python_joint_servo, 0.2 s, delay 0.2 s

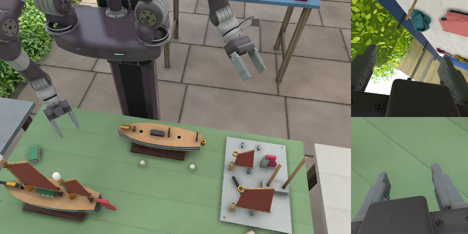R joints 8 41 61 93 -42 -46 -17, 362 -119 107, 40 44 -81, 73 -68 -1, 63. L joints 87 1 38 124 -52 -49 -145, 211 565 405, 62 60 -50, -78 56 -29, 94. Torso joints 890. Base. Camera 921 431 1028, -60 -11 -79, -18 98 0
right.servo_j([0.136, 0.718, 1.069, 1.620, -0.741, -0.811, -0.292])
right.gripper.move(0.063)
left.servo_j([1.525, 0.015, 0.665, 2.167, -0.910, -0.851, -2.529])
left.gripper.move(0.094)
torso.move(0.890)
base.move(0.000, 0.000, 0.000)

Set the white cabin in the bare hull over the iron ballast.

right.servo_j([0.418, 0.840, 1.000, 1.499, -0.825, -0.752, -0.253])
left.servo_j([1.524, 0.014, 0.666, 2.168, -0.907, -0.850, -2.530])
